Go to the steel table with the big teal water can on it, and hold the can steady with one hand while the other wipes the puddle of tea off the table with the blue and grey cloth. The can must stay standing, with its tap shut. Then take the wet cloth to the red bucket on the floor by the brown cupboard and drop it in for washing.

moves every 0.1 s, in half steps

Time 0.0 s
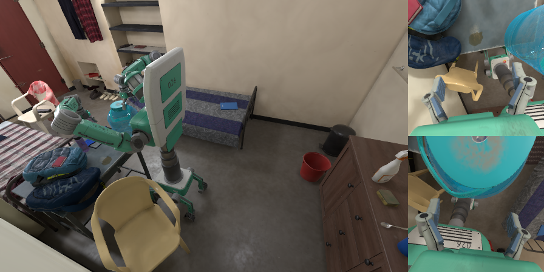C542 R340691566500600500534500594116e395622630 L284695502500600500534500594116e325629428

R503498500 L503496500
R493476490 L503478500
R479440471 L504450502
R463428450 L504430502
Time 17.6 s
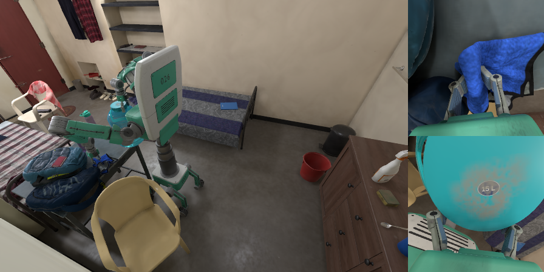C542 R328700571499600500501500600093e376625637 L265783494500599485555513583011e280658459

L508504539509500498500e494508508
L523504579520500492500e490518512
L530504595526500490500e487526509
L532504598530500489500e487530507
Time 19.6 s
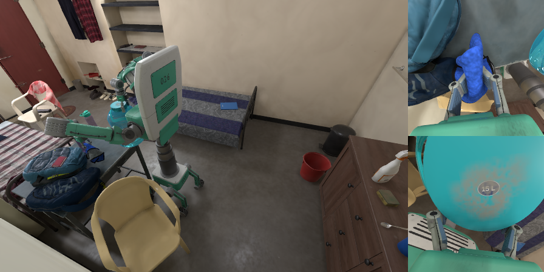C542 R328700571499600500501500600093e376625637 L261741502511599496542498591011e293647442

L457402485495488494500e517478498
L451406482495486494500e511484503
L451412479496484493500e507488507
L467444484497488494500
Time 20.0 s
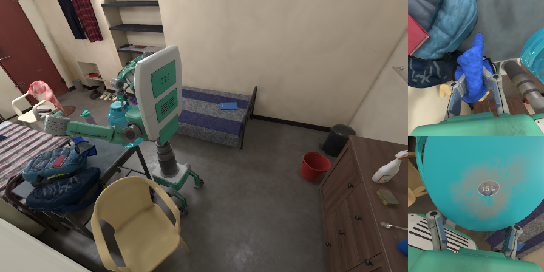C542 R328700571499600500501500600093e376625637 L251722498517598495533499594011e296643441

L486478494
hold
hold
hold
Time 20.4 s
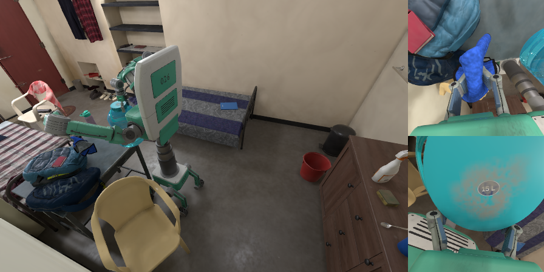C542 R328700571499600500501500600093e376625637 L251721498517598495533499595011e296642441

hold
L496502501499498501500
hold
hold
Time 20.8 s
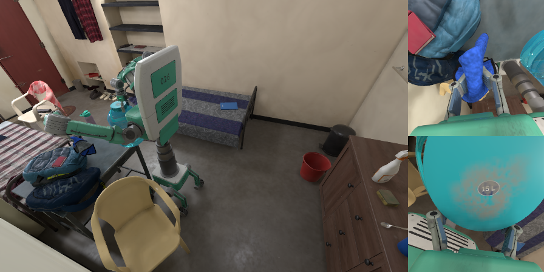C542 R328700571499600500501500600093e376625637 L250722498516598495532500595011e296642442

hold
hold
hold
R494510500500498497522 L494490497499498499500
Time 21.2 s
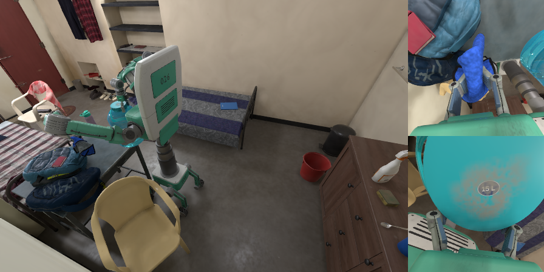C542 R328700571499600500501500600093e376625637 L250722498517598494532500595011e296642442

R494508500500498497523 L487482495499496499500
R496500501 L483476494499494499500
R497484500 L485476492499494499500
R503452500 L486476494499494499500
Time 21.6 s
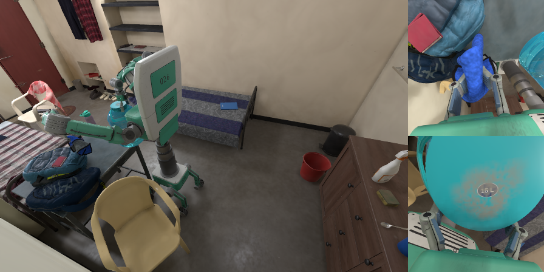C542 R327698571500600500500500600116e376625637 L246718496518598495529500596011e296642443

R513420499e522486504 L489476494499494499500
R523404501500500500500e527484503 L492472494499494499500
R521406502e526486498 L492474497499496499500
R514440503 L494482500
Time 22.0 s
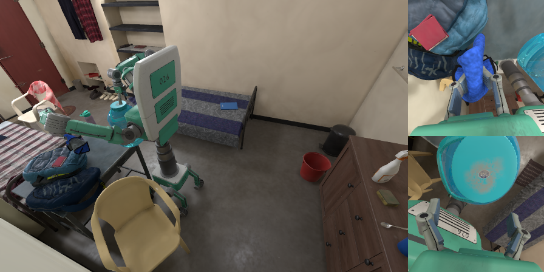C542 R330679571500600500500500600116e382621638 L244713495520598495527500596011e296641444

hold
R503498500
hold
L503498500500498500500
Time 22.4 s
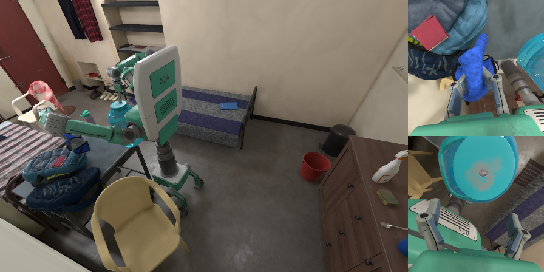C542 R330678571500600500500500600116e383621637 L243713495520598494527500596011e296641444

hold
L506496500
R503500503
L506494500
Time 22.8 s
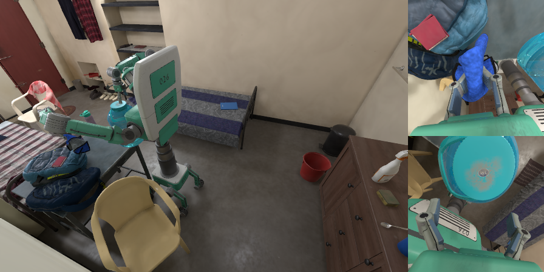C542 R330679571500600500500500600116e383621638 L244713495520598495527500596011e296641444

R504498502
hold
hold
hold
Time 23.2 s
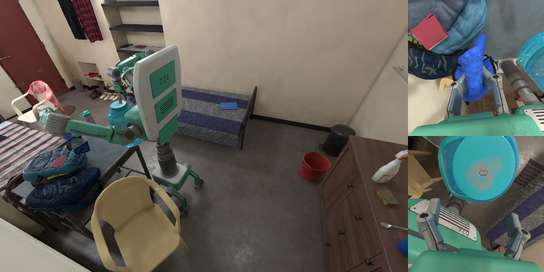C542 R331679571500600500500500600116e383621638 L244713495520598495527500596011e297641444

B496497506
B488492519
B479486534
B471481546
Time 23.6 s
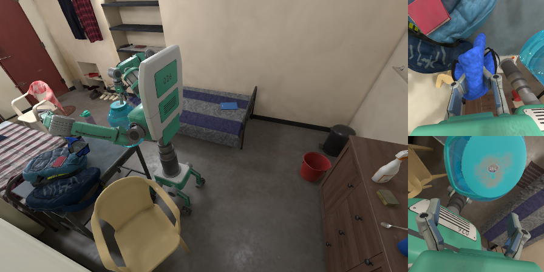C542 R335679567501600500493500600116e384621638 L254713485521598496520500598011e307641440

B464476557
B459472566
B456470572
R504498504 B454469575
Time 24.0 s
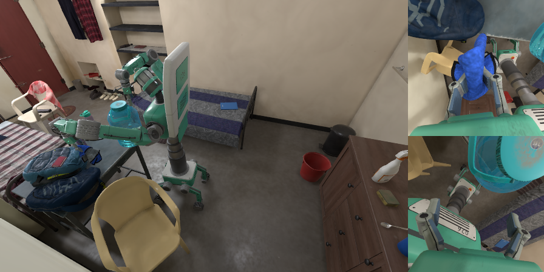C542 R352679559500600500474500596116e386621638 L289713463520598500500500600010e347640429

B455469574
B457471570
B462474563
B468479553
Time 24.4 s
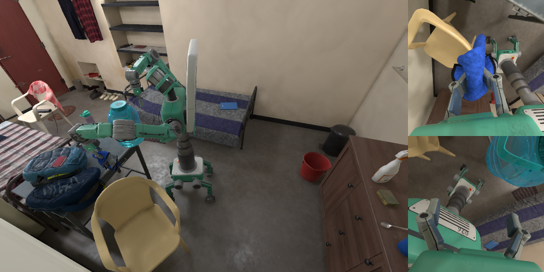C542 R371679554500600500455500589116e387621638 L328712447520598504480500598010e393641425

B475484542
B483489528
B492495514
B495500507
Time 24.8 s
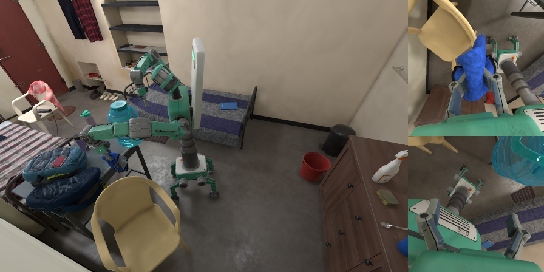C542 R377679553500600500449500586116e387621637 L342712443519598505473500596010e413641426

B492503511
B485505521
B477507532
B469508542
